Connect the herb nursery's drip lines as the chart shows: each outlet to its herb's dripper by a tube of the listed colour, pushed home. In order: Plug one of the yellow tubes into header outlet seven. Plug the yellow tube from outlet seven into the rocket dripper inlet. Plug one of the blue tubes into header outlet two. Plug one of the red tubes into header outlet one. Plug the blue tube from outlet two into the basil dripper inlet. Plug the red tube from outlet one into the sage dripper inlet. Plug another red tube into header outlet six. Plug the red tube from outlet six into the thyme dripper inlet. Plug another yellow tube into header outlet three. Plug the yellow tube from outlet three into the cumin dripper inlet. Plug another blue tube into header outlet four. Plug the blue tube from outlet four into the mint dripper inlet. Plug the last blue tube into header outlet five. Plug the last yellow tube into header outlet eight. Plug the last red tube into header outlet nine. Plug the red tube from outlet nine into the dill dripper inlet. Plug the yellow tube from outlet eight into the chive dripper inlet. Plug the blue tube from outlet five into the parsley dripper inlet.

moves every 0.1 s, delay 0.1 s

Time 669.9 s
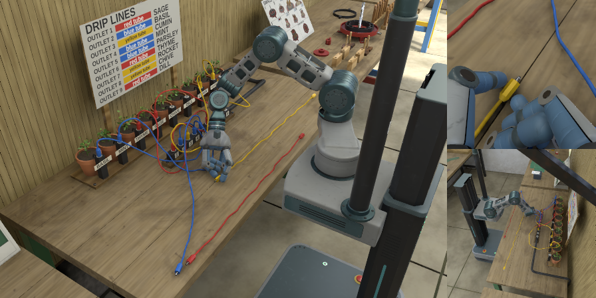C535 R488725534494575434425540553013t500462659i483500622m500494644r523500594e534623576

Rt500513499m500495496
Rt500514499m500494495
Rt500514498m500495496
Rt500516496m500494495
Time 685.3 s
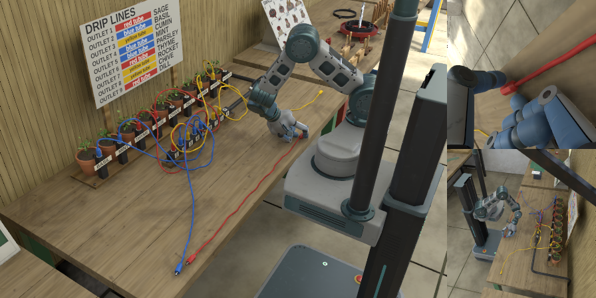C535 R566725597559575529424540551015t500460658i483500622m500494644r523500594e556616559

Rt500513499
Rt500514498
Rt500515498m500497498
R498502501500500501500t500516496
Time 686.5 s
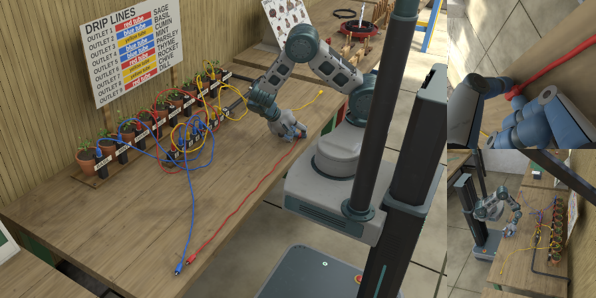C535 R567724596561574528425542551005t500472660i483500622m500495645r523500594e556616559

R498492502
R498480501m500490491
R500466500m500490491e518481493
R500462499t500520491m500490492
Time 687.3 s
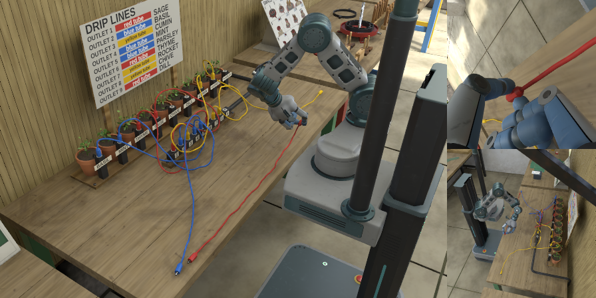C535 R566710597559575529424540551004t500475659i483500623m500498646r523500594e564607556

hold
hold
R495496504499504505500
R489491507498509511500
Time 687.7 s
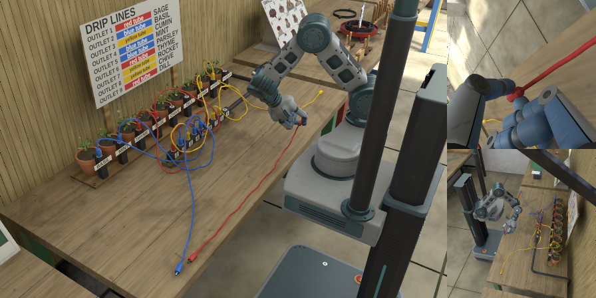C535 R566710597560575529424541551004t500475659i483500623m500499646r523500594e563607556

R485486510497513517500
R482483512496515520500
R481482513496516522500
R481482513496517522500
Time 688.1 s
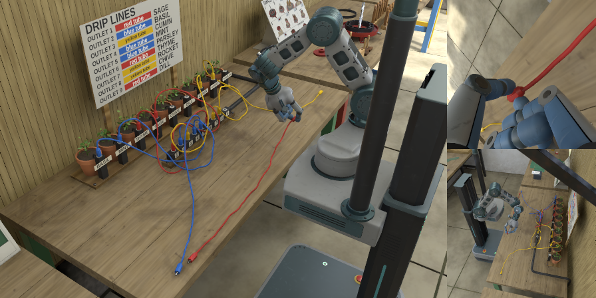C535 R560705600546587517426527562004t500476659i483500623m500499647r523500594e573603559

R481483513496517523500
R480485512496516523500
R480487512496516523500
R480489511496517523500
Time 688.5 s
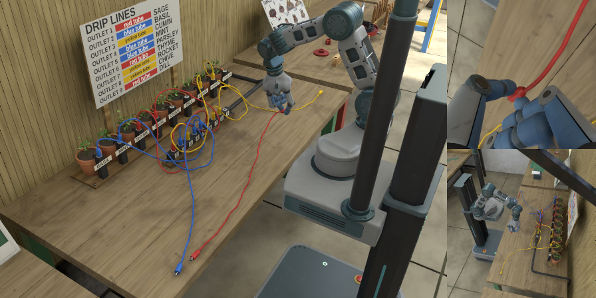C535 R550698605519598504438508578004t500477659i483500623m500500648r523500594e586600561

R481490511496517523500
R481491510495516524500
R480493509495516524500
R480494508495517524500e518505503
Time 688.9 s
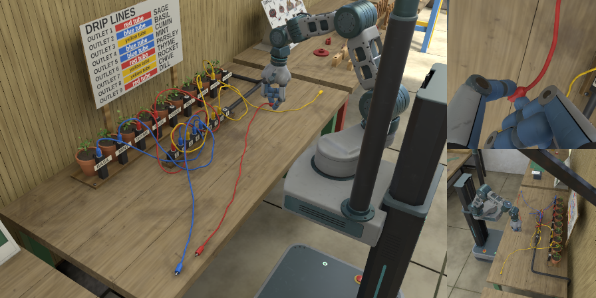C535 R541694609487599498458496591004t500477659i483500623m500500648r523500594e595600563

R480495508496517524500e515507503
R480495508496516524500
R479497510495516524500
R478498511495517524500
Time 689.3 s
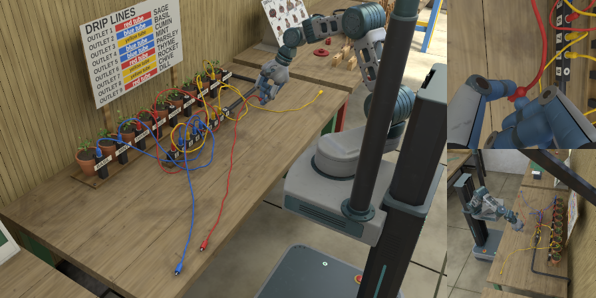C535 R532691613456590500483491598004t500478659i483500623m500500648r523500594e601601564

R476500513496517523500
R474502516496517523500
R471506520496516524500
R470508523496516523500e491524519
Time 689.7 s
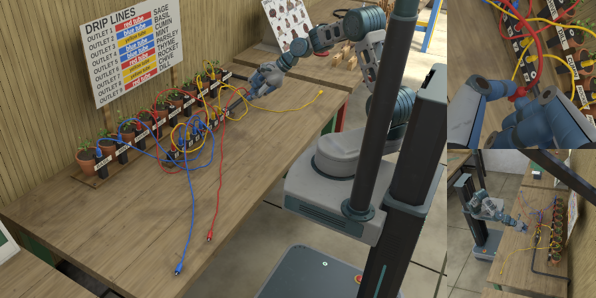C535 R521690619430571509509496600004t500478659i483500623m500500648r523500594e602605568

R469512522497515520500e486528518
R470517519498512516500
R473521514499507510500
R477523510500504505500
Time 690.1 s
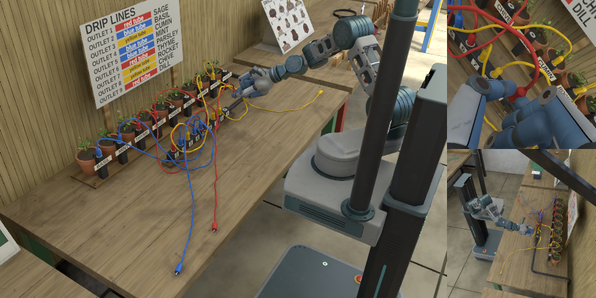C535 R508694629416551522529507596004t500478658i483500623m500501648r523500594e597615576

R482520505500502502500
R487516503
R493509501
R497504500
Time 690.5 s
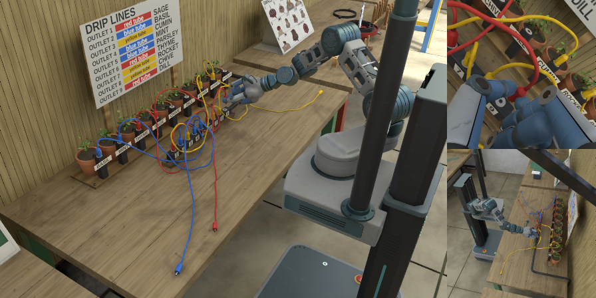C535 R500702632415547524531509595004t500478658i483500623m500501648r523500594e590622582

hold
hold
hold
hold
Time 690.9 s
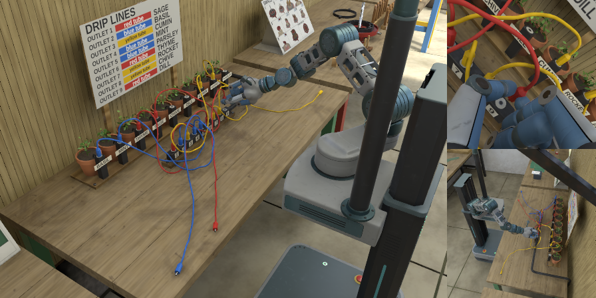C535 R500703632415547524532508594004t500478658i483500623m500501648r523500594e590623582

hold
hold
hold
hold
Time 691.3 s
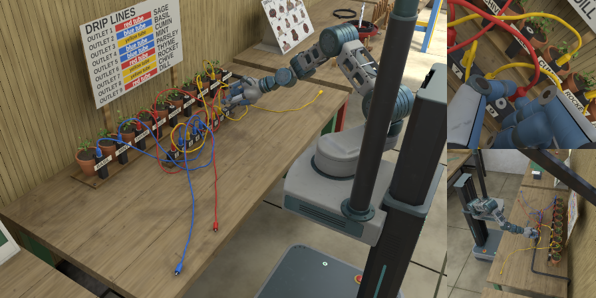C535 R500703632415547524532508595004t500478658i483500623m500501648r523500594e590623582

hold
hold
hold
hold
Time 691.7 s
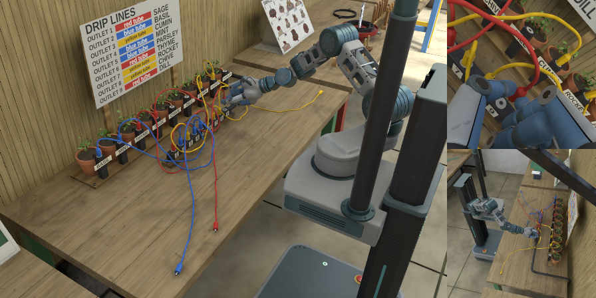C535 R500703632415547524532508595004t500478658i483500623m500501648r523500594e590623582

R503504496502499501500
R505508493503498501500
R503508495502498501500
R500507500
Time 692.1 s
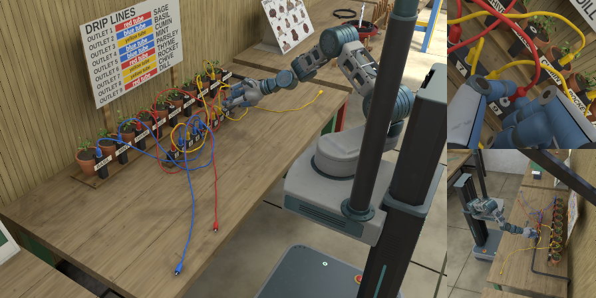C535 R501705630414546524530506595004t500478658i483500623m500501648r523500594e590624582

R498506502
R498505502
R498504501
R499503501
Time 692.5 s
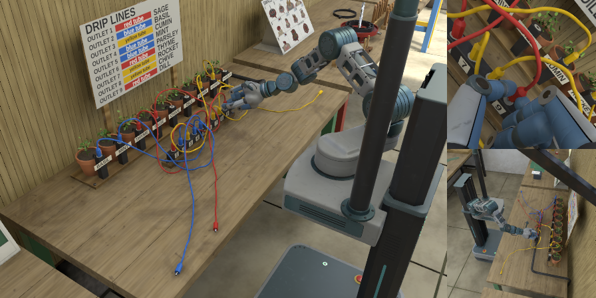C535 R500707630414545523529506595004t500478658i483500623m500501648r523500594e590626584

R500502500
R500503499
hold
hold
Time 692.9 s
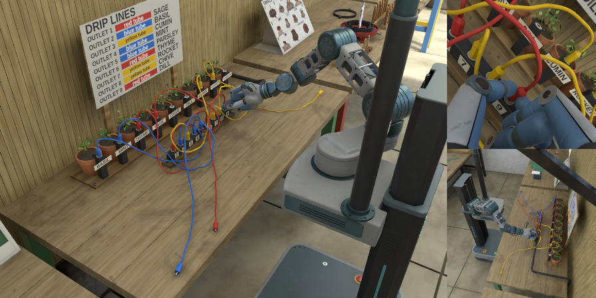C535 R500708631414545524529506595004t500478658i483500623m500501648r523500594e589627584

hold
hold
R500504500
R500507500
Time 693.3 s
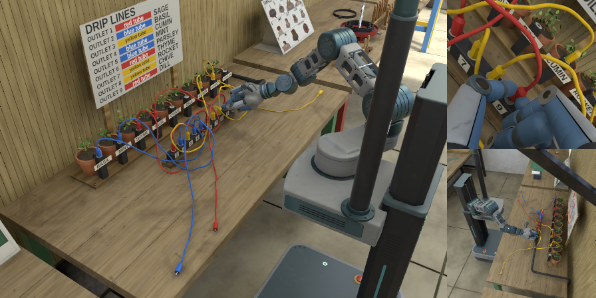C535 R500708631414545524529506595004t500478658i483500623m500501648r523500594e589627584

R500510500
R500512499500500499500
R501511499
hold
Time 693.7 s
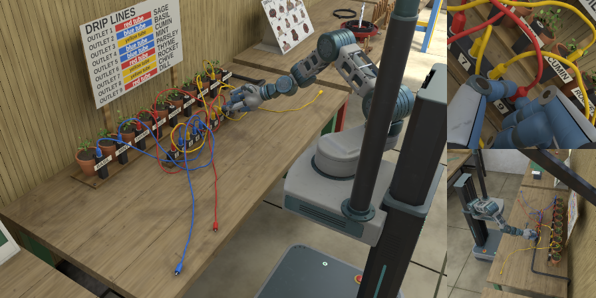C535 R500710631414544524529506595004t500479658i483500623m500501648r523500594e589629585

R500502500
R500498500
hold
R500498500
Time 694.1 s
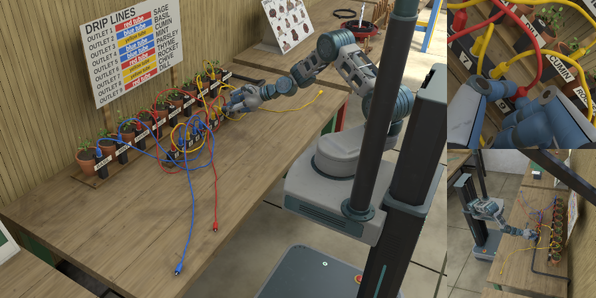C535 R500710630414545524529506595004t500479658i483500623m500501649r523500594e589628585

hold
hold
Rt500493498m500499500
Rm500499500
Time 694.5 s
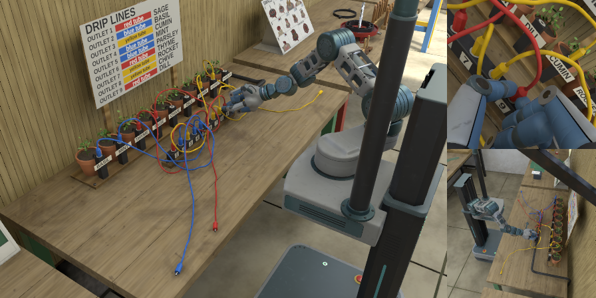C535 R500710630414545524529506595004t500479658i483500623m500501649r523500594e589628585

Rt500493498m500501500
Rt500491499
Rt500488501m500500499
Rt500491502m500499500
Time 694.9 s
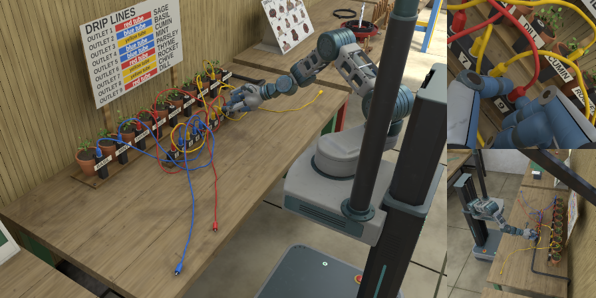C535 R500710631414545524529506595013t500470656i483500623m500502649r523500594e589628585

Rm500499500
hold
Rt500500501
hold
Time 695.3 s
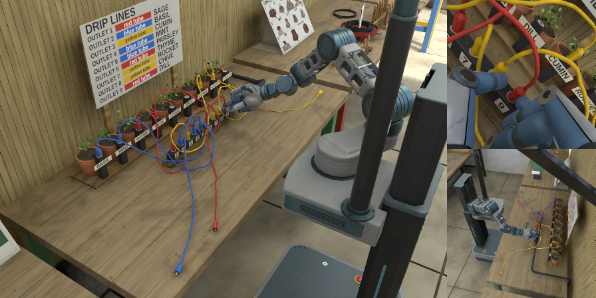C535 R500710631414545524529506595021t500462657i483500623m500502649r523500594e589628585

Rt500499502
Rt500499501
Rt500498501
Rt500498500
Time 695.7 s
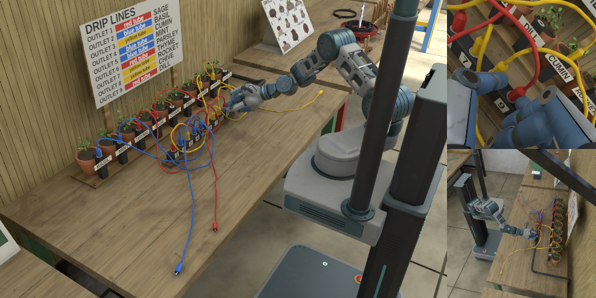C535 R500710631414545524529506595021t500462659i483500623m500502649r523500594e589628585

R504499499t500498499
R511497497t500498498e509498494
R520494494t500500498e515495492
R528490490500499500500t500502499e521489490
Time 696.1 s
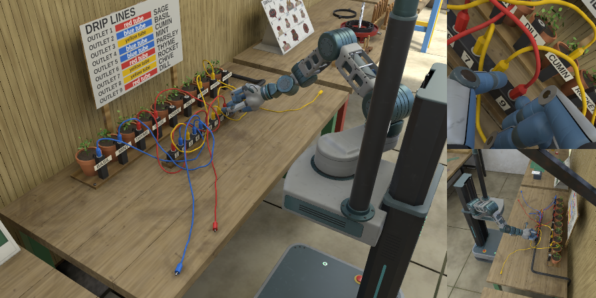C535 R502709630414545524529506595022t500460658i483500623m500501649r523500594e590627584

R533484485500497499500t500502500e526484485
R535477478500494497500e528477481
R533471470500490496500
R528471464499486495500t500501500e523469483
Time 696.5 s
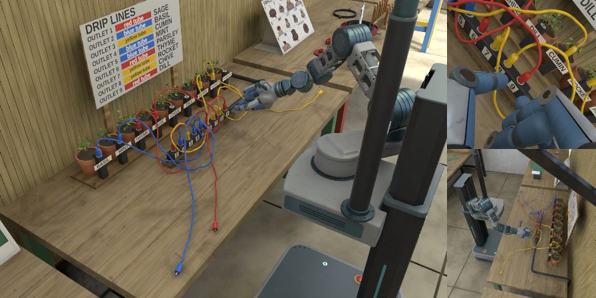C535 R515703623414547521526505596020t500462657i483500623m500501649r523500594e600621577

R517476457499482494500
R501482451499478492500
R489488448499476491500
R483492448499475490500
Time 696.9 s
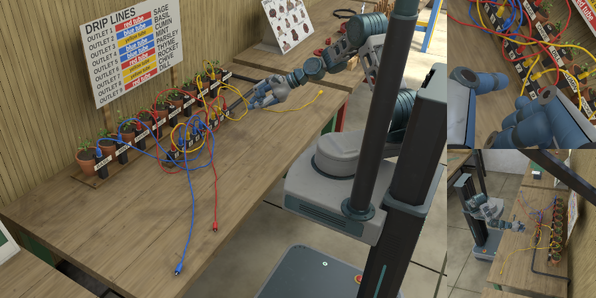C535 R523693605416554500503504600019t500463657i483500623m500501649r523500594e607609570

R481494448499475490500
R479494447499475490500
R479495447499475490500
R479496447499476490500
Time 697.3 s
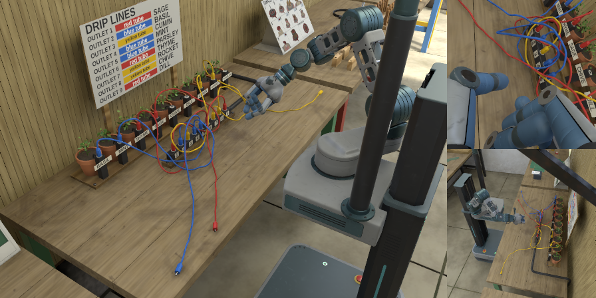C535 R516690583429565472469507595019t500463657i483500623m500501649r523500594e599604567

R479498447499476491500
R479500446499477491500
R480502447499478491500
R480503447499478492500e462508499
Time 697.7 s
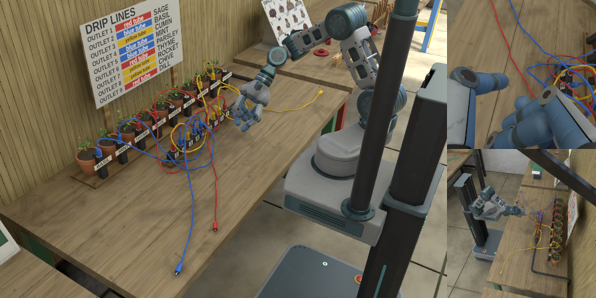C535 R508689560452573451440514579019t500463657i483500623m500501649r523500594e587602567

R479505447499478492500
R479505447499478492500
R479506447499479492500
R480507447499480492500
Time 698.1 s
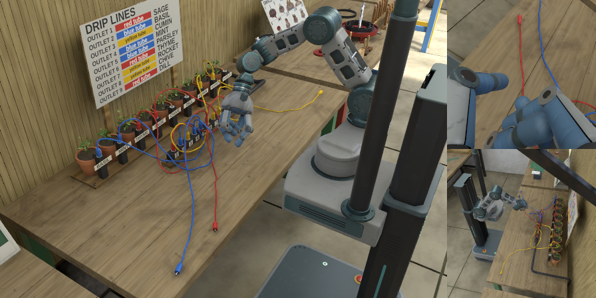C535 R500691537479576439421523556019t500463657i483500623m500501649r523500594e569606567

R481509446499481493500
R481512447500482493500e443520485
R482515447500483494500e444523481
R483518448499485495500e446523479
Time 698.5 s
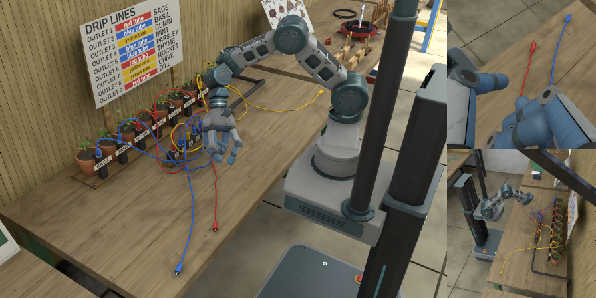C535 R493695515506577436411533532019t500463657i483500623m500501649r523500594e545612562

R485523453499487495500e450525479
R488529461499490496500
R492531474500493498500
R496528489
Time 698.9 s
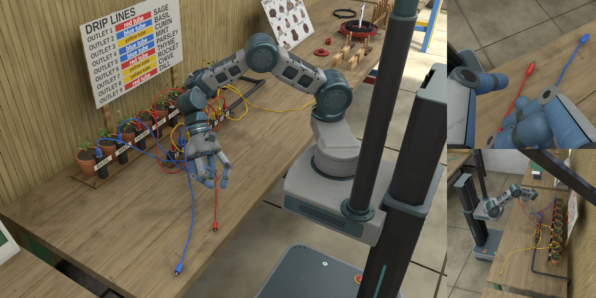C535 R487705495524575439410541514019t500463657i483500623m500501649r523500594e523623553

R499520498
hold
hold
R500500500
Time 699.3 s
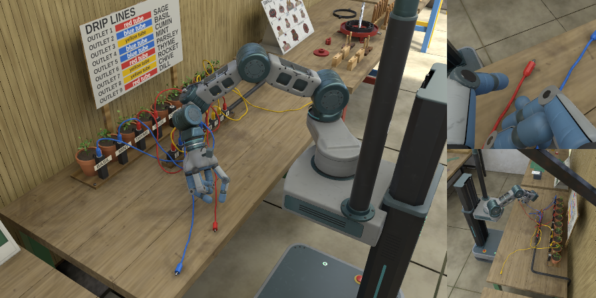C535 R486713492527575439409541511019t500463657i483500623m500501649r523500594e519628551

hold
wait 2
Rt500496500m500492494
hold
Rm500493495
